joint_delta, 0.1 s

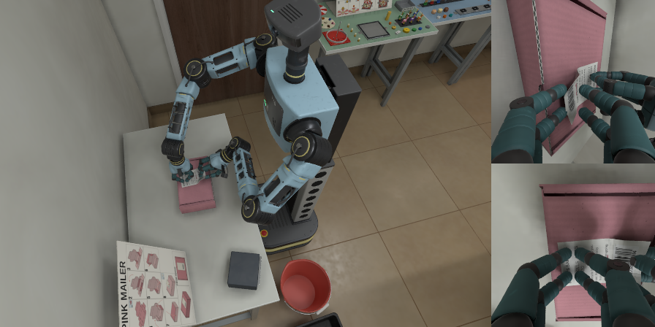R joints 78 9 -108 69 86 -67 -114, 491 -15 886, 0 0 -100, -100 6 0, 3, tips 19 -9 130, 19 10 131, -19 10 131, -19 -9 130. L joints 41 19 -97 109 -10 -89 -86, 403 -10 895, 75 -4 -67, 66 -4 75, 15, tips 18 15 131, 19 -16 131, -19 -16 132, -19 16 132. Torso joints 802. Base. Camera 375 667 2016, -12 -51 -85, -97 25 -1

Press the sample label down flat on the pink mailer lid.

R491497497488499507494503t500497501i500500500m500500500r500494502 L492504491526490479503499t500500500i500500500m500500499r500501500 B500500500
